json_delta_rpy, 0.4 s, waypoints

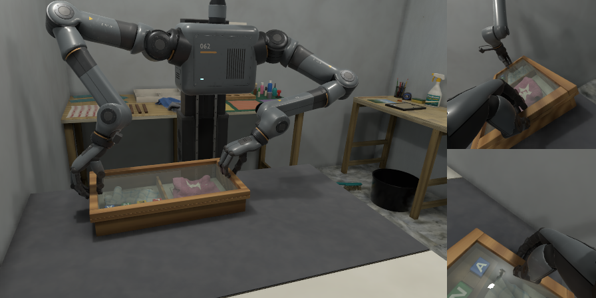R 354 -460 77, 10 16 -98, 3 -99 -16, 16, tips 16 32 124, 25 64 125, 6 65 124, -14 64 121. L 330 -33 81, -10 -17 -98, -2 99 -17, 15, tips 17 -31 123, 25 -62 125, 6 -63 125, -14 -63 121. Base. Camera 1271 -413 541, -88 33 -36, 34 94 4

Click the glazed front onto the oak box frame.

{"right": {"position": {"x": -0.2, "y": -1.2, "z": -4.8}, "rotation": {"roll": 0.0, "pitch": 0.1, "yaw": -0.2}, "grip": 0.01, "thumb": {"thumb_x": 5.6, "thumb_y": 31.0, "thumb_z": -12.2}, "index": {"index_x": -0.9, "index_y": -15.9, "index_z": -5.6}, "middle": {"middle_x": 0.0, "middle_y": -6.6, "middle_z": -2.7}, "ring": {"ring_x": -0.1, "ring_y": -4.8, "ring_z": -1.7}}, "left": {"position": {"x": 0.1, "y": 1.0, "z": -4.9}, "rotation": {"roll": 0.2, "pitch": 0.1, "yaw": 0.2}, "grip": 0.01, "thumb": {"thumb_x": 3.5, "thumb_y": -25.9, "thumb_z": -9.9}, "index": {"index_x": -1.0, "index_y": 15.2, "index_z": -5.2}, "middle": {"middle_x": 0.0, "middle_y": 8.5, "middle_z": -4.2}, "ring": {"ring_x": 0.0, "ring_y": 5.3, "ring_z": -1.9}}}
